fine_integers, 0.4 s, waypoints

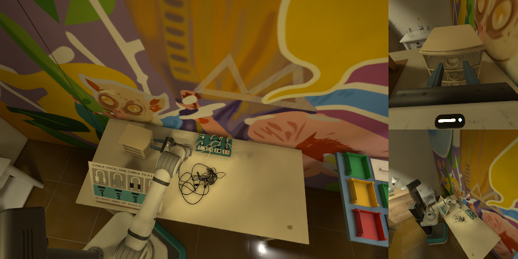R 553 364 867, -35 91 -24, 93 36 0, 41. Base. Camera 173 -166 2194, 41 26 -87, 62 -78 6
55259,36419,86658,-10807,-15645,-8379,4101,0,0,0

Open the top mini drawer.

54712,37544,86697,-10810,-15640,-8375,4101,4,1,-3
